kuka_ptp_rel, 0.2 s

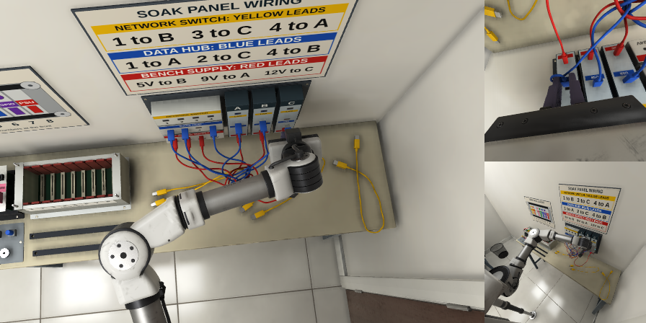R joints -11 107 88 96 108 80 97, 772 -356 199, 58 -13 -81, 13 99 -6, 15. Torso joints 603. Base. Camera 491 -165 1189, 24 -6 -97, -25 -97 0

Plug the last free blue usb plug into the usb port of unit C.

PTP_REL {A1 0.07, A2 -0.17, A3 0.40, A4 -0.56, A5 1.02, A6 -1.00, A7 0.63}
GRIP(0.0)
